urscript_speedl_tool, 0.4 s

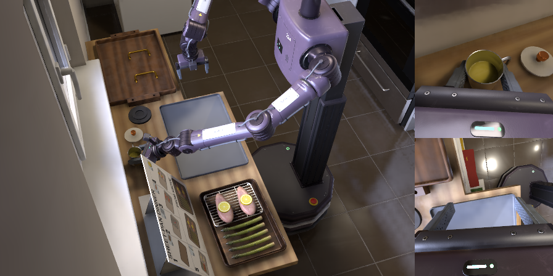R -73 1440 1542, 6 98 17, 97 -9 21, 110. L -314 1555 1172, -81 55 20, 23 0 97, 56. Base. Camera 1592, -1 78 63, 100 1 0

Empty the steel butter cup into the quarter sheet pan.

speedl(in_tool([0.000, 0.000, 0.000, 0.00, 0.00, 0.00]), a=5) # right
rq_move(0) # right
speedl(in_tool([0.020, 0.001, -0.014, 0.00, 0.00, 0.00]), a=5) # left
rq_move(153) # left
set_base([0.000, 0.000, 0.000])
